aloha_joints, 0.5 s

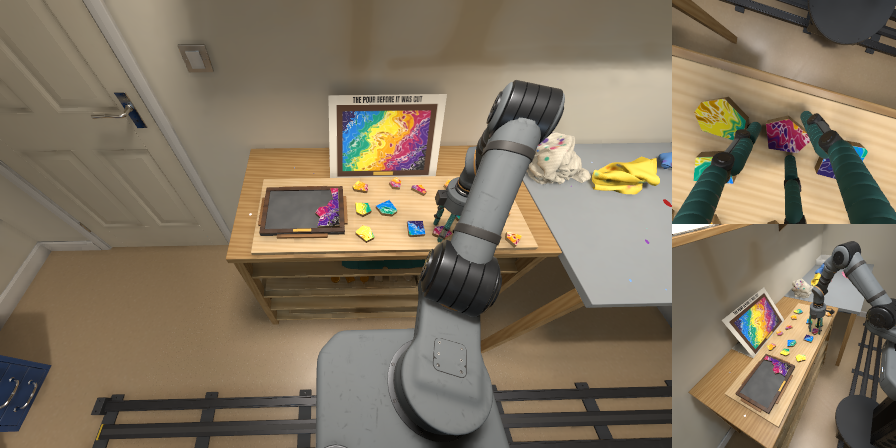R joints 18 9 47 111 -7 26 -91, 524 -207 40, -1 0 -100, -85 53 1, 62. Torso joints 810. Base. Camera 12 167 814, 58 -2 -82, -3 -100 0
[0.311, 0.153, 0.821, 1.934, -0.125, 0.455, -1.580, 0.48, 0.810, 0.000, 0.000, 0.000]

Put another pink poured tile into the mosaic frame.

[0.311, 0.153, 0.821, 1.933, -0.125, 0.456, -1.580, 0.32, 0.810, 0.000, 0.000, 0.000]
